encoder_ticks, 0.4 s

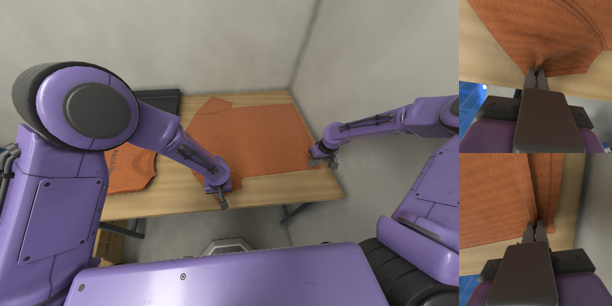R joints 134 36 -5 98 -28 -39 11, 463 -434 814, 0 0 -100, 0 -100 0, 7. L joints 134 -16 33 115 -31 -26 77, 352 16 814, 0 0 -100, 1 -100 0, 7. Torso joints 734. Base. Head -5 55. Camera 121 -6 1439, 57 -5 -82, -9 -100 0
3569,2460,1986,3168,1734,1606,2174,7,3573,1869,2428,3359,1693,1750,2925,7,734,0,0,2048,1991,2673

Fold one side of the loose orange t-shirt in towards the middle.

3597,2450,1973,3199,1750,1573,2183,7,3584,1899,2447,3384,1713,1715,2918,8,733,0,0,2048,1993,2673
